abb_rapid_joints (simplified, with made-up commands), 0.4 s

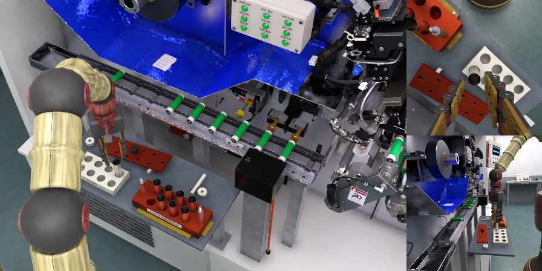R joints -49 27 31 80 0 41 -12, 435 471 121, 0 -1 -100, -88 48 0, 36. Torso joints 260. Base. Camera -29 -457 1428, 42 47 -78, 73 -68 -2
MoveAbsJ [-49.4,27.5,31.4,80.4,-0.3,40.8,-11.6], v10, fine, tool0;
g_MoveTo 36.4;
Set_torso [259.5];
Set_base [0.0,0.0,0.0];

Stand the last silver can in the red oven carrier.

MoveAbsJ [-49.2,29.2,32.2,79.8,-0.2,39.0,-12.4], v60, fine, tool0;
g_MoveTo 20.4;
Set_base [0.0,0.1,0.0];
